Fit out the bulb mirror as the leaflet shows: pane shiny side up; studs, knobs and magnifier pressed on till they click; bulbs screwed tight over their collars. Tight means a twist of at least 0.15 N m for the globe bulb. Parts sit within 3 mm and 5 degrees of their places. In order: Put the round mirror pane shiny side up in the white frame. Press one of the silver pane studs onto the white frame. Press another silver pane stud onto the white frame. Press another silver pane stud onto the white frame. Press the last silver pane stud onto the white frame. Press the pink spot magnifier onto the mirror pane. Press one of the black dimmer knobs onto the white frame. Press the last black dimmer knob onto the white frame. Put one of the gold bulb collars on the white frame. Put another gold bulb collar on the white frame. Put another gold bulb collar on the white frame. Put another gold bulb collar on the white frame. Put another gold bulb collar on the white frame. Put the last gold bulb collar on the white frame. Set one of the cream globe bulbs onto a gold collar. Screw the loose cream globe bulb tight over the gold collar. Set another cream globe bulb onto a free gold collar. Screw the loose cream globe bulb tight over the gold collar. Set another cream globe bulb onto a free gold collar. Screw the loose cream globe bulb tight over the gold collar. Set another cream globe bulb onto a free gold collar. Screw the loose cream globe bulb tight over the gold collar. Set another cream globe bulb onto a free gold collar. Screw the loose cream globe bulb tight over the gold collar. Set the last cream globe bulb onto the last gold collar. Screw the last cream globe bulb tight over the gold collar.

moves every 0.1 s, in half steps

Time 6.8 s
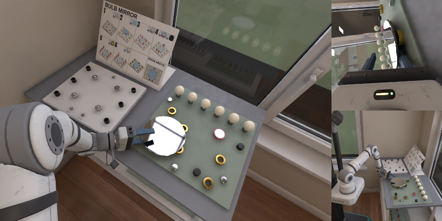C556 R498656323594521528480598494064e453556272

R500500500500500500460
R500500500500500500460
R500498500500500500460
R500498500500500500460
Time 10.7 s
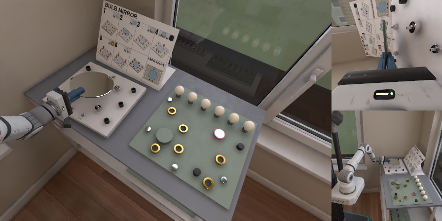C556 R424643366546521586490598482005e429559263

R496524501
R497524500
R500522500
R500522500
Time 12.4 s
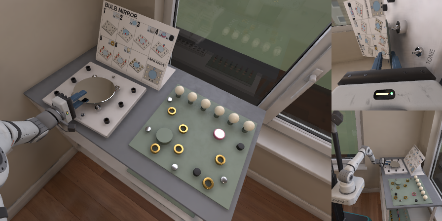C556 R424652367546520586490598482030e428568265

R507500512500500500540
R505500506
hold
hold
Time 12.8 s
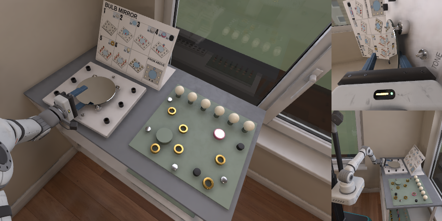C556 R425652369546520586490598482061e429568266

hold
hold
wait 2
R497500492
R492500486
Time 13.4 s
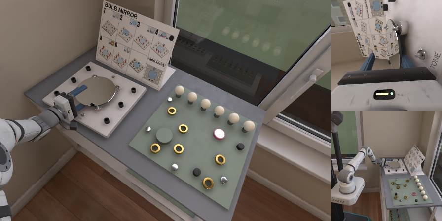C556 R424652368546520586490598482070e429568266

R489498480
R488498476
R483498470
R477496462
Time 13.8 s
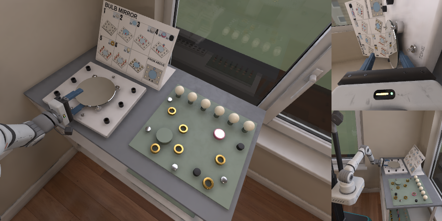C556 R422651364546520586490598482070e427566264

R476492457
R478486456
R482470461
R488458466497500500471
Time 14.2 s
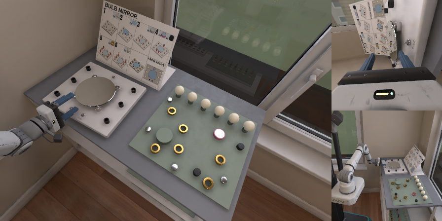C556 R417647354546520586490598482070e423560259

R511464466492504499500
R540478460485510497500
R563482450478516497500
R577478439473520498500
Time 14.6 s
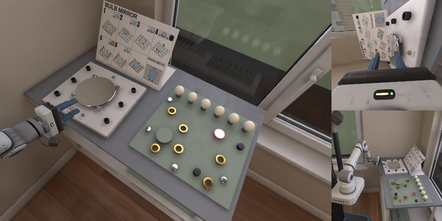C556 R426641344553530579490595471041e426548255

R586476431472522500500
R588476430470522501500
R586476429471524502500
R588474427473524504500
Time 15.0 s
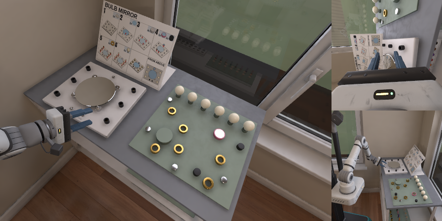C556 R444636329564545562483587454041e434533250

R586476429475524507500
R586474429475526510500
R585474427476526512500
R585474427477526513500
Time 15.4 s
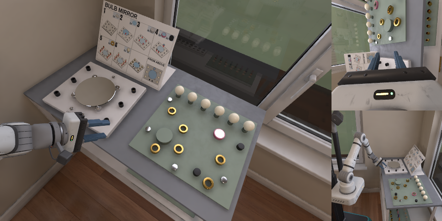C556 R462630314569559542468576444041e446520243

R584474425481526515500
R582474427482528517500
R582474427485530520500
R581476428486530521500
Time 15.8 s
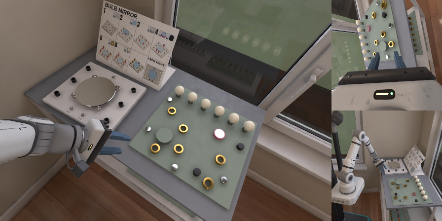C556 R479625298566572520447564444041e459509234

R578476430489530522500
R574474433492530522500
R570476437496530521500
R568476438499530521500
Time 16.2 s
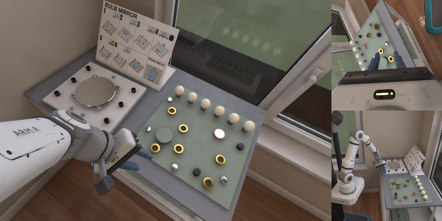C556 R495620284556583504427552455041e471501223

R565476440501530520500
R563476442503532520500
R560478444505532519500
R558478448507530518500
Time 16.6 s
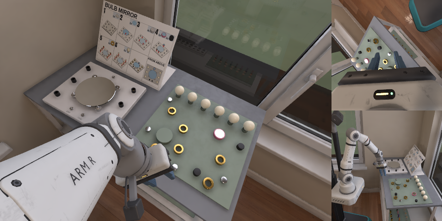C556 R508615272543590495412540475041e480496211

R557480449508530517500
R555480451511532517500
R554478452512532516500
R555478454513530513500
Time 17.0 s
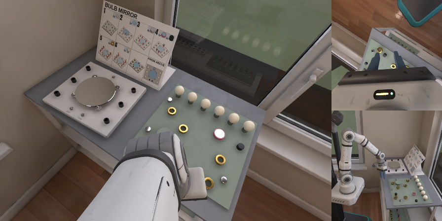C556 R520610262530595495405530500041e484493198

R555478456513530513500
R555480456514532512500
R555480456515532509500
R552480456516532508500
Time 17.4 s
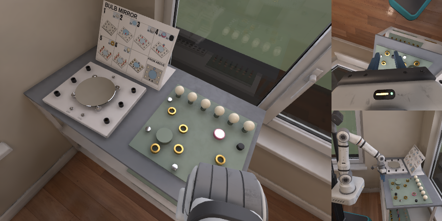C556 R531606253521598499405520525041e483492189

R553478458518532506500
R556478458518532503500
R558478457518532503500
R558478457518530503500
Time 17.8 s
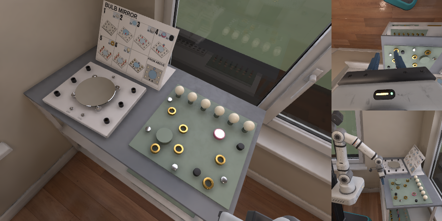C556 R542602245518598507412513546041e480492182

R560476457518530501500
R560476457517532499500
R558478457516530498500
R554480459516526498500
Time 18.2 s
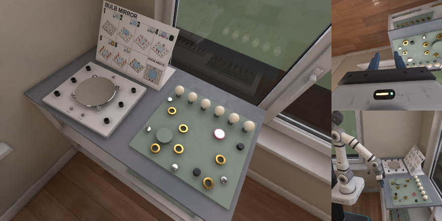C556 R556597234521596517426504568041e477492180

R545482467513520497500
R536486474510516497500
R526490482508512497500
R518492488503508498500
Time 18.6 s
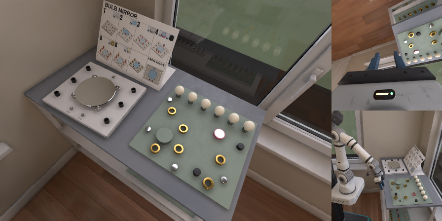C556 R563594229525594522434500575041e476492180

R511496494502504499500
hold
hold
hold
B497500500
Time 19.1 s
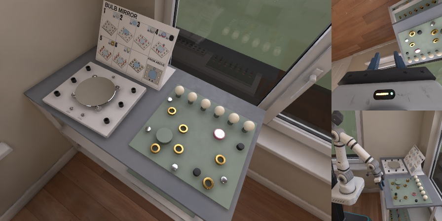C556 R564594229525594522435500576041e476492180

B489500500
B479500500
B469500500
B460500500
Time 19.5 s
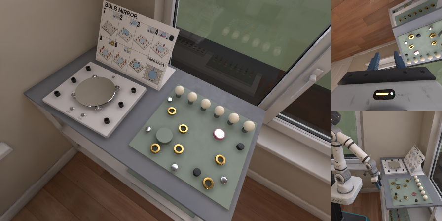C556 R558594224525594522435500576041e469492175

B454500500
B452500501
B452500501
R500500500 B455500501
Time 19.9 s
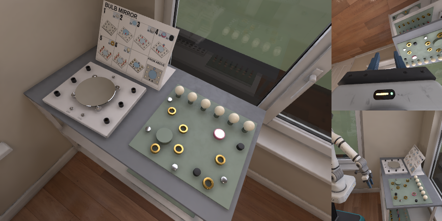C556 R542594211525594522435500576041e454492162

B462500501
B471500501
B481500501
B492500502
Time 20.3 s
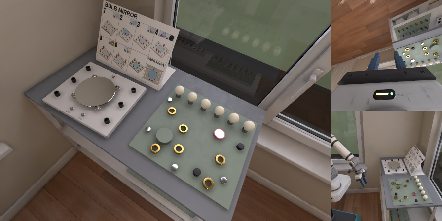C556 R532594203525594522435500576041e444492154

B498500508
B500500519
B500500533
R498500501 B501500548
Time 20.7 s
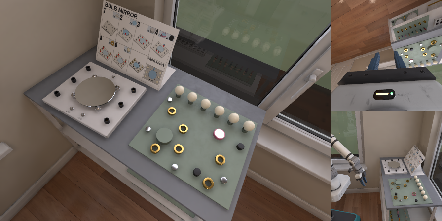C556 R531594204525594523434500575041e444492154

B501500563
R498500501 B501500576
B501500588
R498500501 B502500600
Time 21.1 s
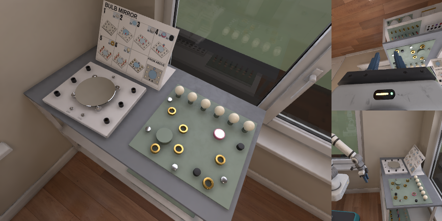C556 R521594217521594526424499564041e442492155

B501500608
R500500500 B500499614
B501501616
B501502615
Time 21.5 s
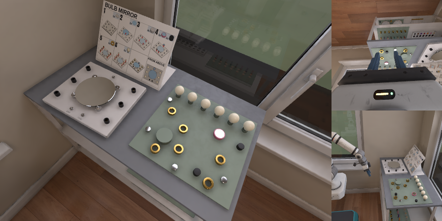C556 R503594235515594530411499546041e441492156

B499499613
B500501609
B502504602
B499500589
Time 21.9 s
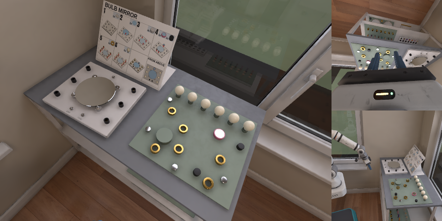C556 R480594250508594532403500524041e438492157

B498500578
B499504563
B498502552
R505498496 B498501540
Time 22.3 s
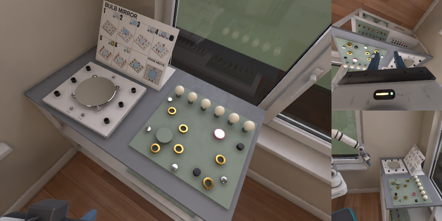C556 R466594254503594533400500510041e437492157

R506498495 B501503524
B506503514
R503502500 B515502508
B525502503
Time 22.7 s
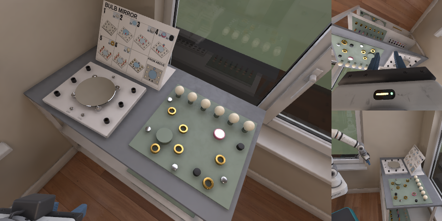C556 R462594256501594534400500505041e437492160

B534501497
B541500492
B545500492
B548500491
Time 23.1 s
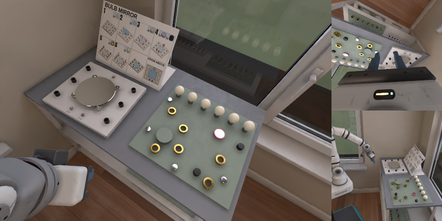C556 R461594274501594534400500504041e437492176

B548499491
R501500502 B545499491
B540499491
B533499491
